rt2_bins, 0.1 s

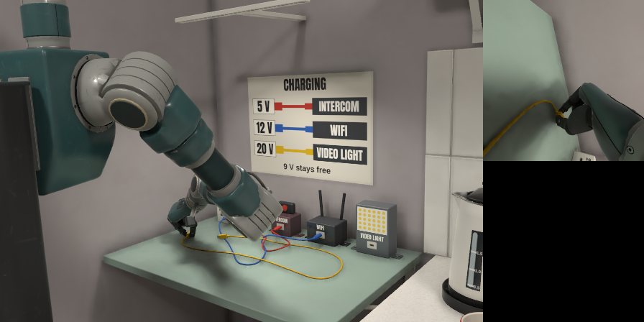R 606 59 16, 55 5 -83, -4 100 4, 0, tips 15 35 124, 16 55 126, 6 44 64, -10 42 58, -21 42 52. Base. Camera -595 -589 455, 92 36 -17, 35 -93 -5

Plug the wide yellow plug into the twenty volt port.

0 128 128 128 128 128 128 255 128 128 128 128 129 128 128 128 128 128 128 128 128 128 128 128 128 128
